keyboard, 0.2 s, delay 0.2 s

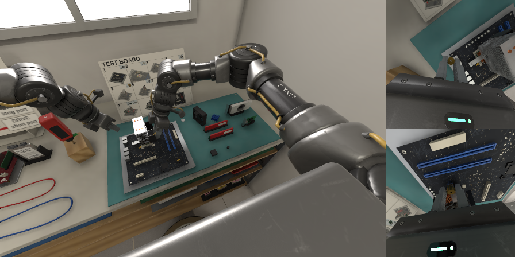R -167 509 390, -32 94 -12, 37 0 -93, 24. L -337 461 383, 14 94 31, 91 1 -42, 16. Base. Head -20 51. Camera 571, 0 77 63, 100 0 0

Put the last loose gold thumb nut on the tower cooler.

L> d23 f7 s13 e16 x6
